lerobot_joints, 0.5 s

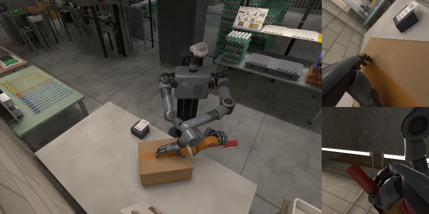R joints 55 3 -90 60 -76 -88 117, 554 192 197, 99 10 5, -6 12 99, 16, tips 17 31 123, 25 64 125, 6 63 125, -14 61 120. L joints 86 19 -72 65 101 -51 -45, 641 -162 172, 25 -5 -97, 11 99 -2, 96, tips 17 37 106, 32 -130 106, 6 -131 107, -20 -131 104. Torso joints 619. Base. Camera 1221 -155 1154, -73 -7 -68, -6 100 -4
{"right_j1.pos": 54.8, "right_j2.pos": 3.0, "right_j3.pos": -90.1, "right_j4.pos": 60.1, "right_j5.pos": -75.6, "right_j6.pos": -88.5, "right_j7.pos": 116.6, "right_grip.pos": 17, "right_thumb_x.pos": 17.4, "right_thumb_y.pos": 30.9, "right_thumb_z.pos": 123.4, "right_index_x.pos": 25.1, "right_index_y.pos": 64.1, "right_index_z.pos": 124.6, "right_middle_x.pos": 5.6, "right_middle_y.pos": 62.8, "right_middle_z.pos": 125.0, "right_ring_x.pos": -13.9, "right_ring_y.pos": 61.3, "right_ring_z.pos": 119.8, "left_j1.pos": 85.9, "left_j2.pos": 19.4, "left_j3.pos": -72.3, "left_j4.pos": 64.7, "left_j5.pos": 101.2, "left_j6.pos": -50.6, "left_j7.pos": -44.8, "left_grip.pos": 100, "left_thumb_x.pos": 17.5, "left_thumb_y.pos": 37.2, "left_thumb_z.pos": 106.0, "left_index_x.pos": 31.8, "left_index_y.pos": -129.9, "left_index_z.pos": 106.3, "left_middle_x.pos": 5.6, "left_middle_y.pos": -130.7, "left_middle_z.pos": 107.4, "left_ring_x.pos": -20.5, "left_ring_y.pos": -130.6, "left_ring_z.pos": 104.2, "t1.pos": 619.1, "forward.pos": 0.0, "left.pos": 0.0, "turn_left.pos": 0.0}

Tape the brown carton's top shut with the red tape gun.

{"right_j1.pos": 53.9, "right_j2.pos": 2.9, "right_j3.pos": -91.8, "right_j4.pos": 57.2, "right_j5.pos": -76.7, "right_j6.pos": -87.9, "right_j7.pos": 117.4, "right_grip.pos": 1, "right_thumb_x.pos": 13.3, "right_thumb_y.pos": 57.1, "right_thumb_z.pos": 113.3, "right_index_x.pos": 23.2, "right_index_y.pos": 46.1, "right_index_z.pos": 117.9, "right_middle_x.pos": 5.6, "right_middle_y.pos": 57.3, "right_middle_z.pos": 122.7, "right_ring_x.pos": -13.9, "right_ring_y.pos": 60.1, "right_ring_z.pos": 119.7, "left_j1.pos": 85.2, "left_j2.pos": 19.4, "left_j3.pos": -72.3, "left_j4.pos": 64.5, "left_j5.pos": 101.4, "left_j6.pos": -49.8, "left_j7.pos": -45.2, "left_grip.pos": 100, "left_thumb_x.pos": 20.8, "left_thumb_y.pos": 37.1, "left_thumb_z.pos": 106.9, "left_index_x.pos": 31.9, "left_index_y.pos": -128.3, "left_index_z.pos": 107.9, "left_middle_x.pos": 5.6, "left_middle_y.pos": -130.1, "left_middle_z.pos": 108.1, "left_ring_x.pos": -20.5, "left_ring_y.pos": -130.6, "left_ring_z.pos": 104.3, "t1.pos": 618.9, "forward.pos": 0.0, "left.pos": 0.0, "turn_left.pos": 0.0}
